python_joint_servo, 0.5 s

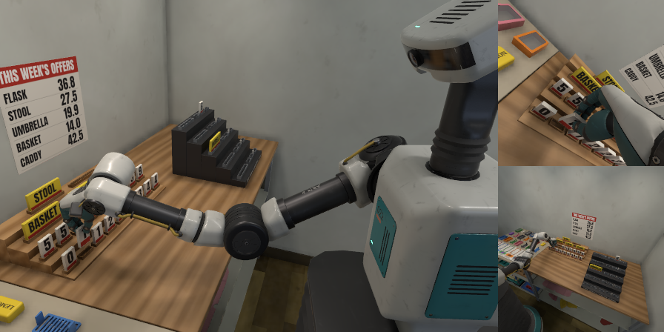R joints 60 -9 56 -24 -72 13, 728 -190 91, 5 -15 -99, 98 -18 7, 4, tips 15 37 125, 24 56 126, 6 56 126, -10 41 61, -21 40 55. Torso joints 267. Base. Camera 317 429 619, 1 -90 -44, -99 -6 9
arm.servo_j([1.042, -0.164, 0.977, -0.414, -1.254, 0.229])
arm.gripper.move(0.004)
arm.move_thumb(0.015, 0.037, 0.125)
arm.move_index(0.024, 0.056, 0.126)
arm.move_middle(0.006, 0.056, 0.126)
arm.move_ring(-0.010, 0.041, 0.061)
arm.move_little(-0.021, 0.040, 0.055)
torso.move(0.267)
base.move(0.000, 0.000, 0.000)

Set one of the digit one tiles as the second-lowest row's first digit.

arm.servo_j([1.046, -0.008, 1.324, -0.182, -1.661, 0.069])
arm.gripper.move(0.000)
arm.move_thumb(0.016, 0.049, 0.121)
arm.move_index(0.023, 0.051, 0.124)
arm.move_middle(0.006, 0.049, 0.123)
arm.move_ring(-0.010, 0.041, 0.057)
arm.move_little(-0.021, 0.040, 0.052)
